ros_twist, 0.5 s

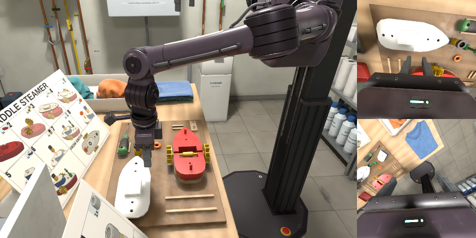R 396 -151 437, 0 0 -100, -53 -85 0, 110. L 546 362 113, -1 0 -100, 0 -100 0, 29. Base. Camera 498 950 615, -6 -84 -53, -100 7 0

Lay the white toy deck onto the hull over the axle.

right_twist: {linear: {x: 0.000, y: 0.000, z: -0.001}, angular: {x: 0.00, y: 0.00, z: 0.00}}
right_gripper: {position: 0.110}
left_twist: {linear: {x: 0.078, y: 0.058, z: -0.040}, angular: {x: 0.00, y: 0.00, z: 0.00}}
left_gripper: {position: 0.029}
cmd_vel: {linear: {x: 0.000, y: 0.000}, angular: {z: 0.000}}
